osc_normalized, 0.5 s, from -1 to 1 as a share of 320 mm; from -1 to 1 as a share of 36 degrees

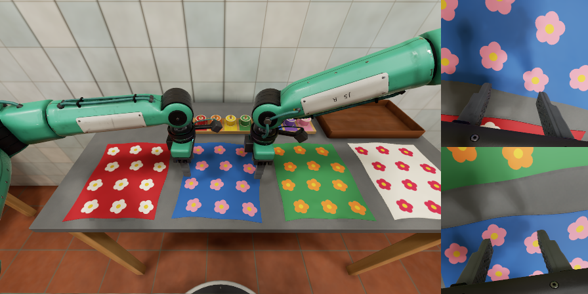R 489 -109 63, 0 -1 -100, -100 2 0, 60. L 501 101 58, 0 0 -100, -100 3 0, 60. Base. Head 0 46. Camera 136 1 512, 70 0 -72, 0 -100 0

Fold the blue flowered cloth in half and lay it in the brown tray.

[0.003, 0.014, -0.009, -0.005, -0.002, -0.032, -0.08, -0.006, 0.004, 0.000, 0.006, -0.005, -0.019, -0.09, 0.000, 0.000, 0.000, 0.000, 0.000]
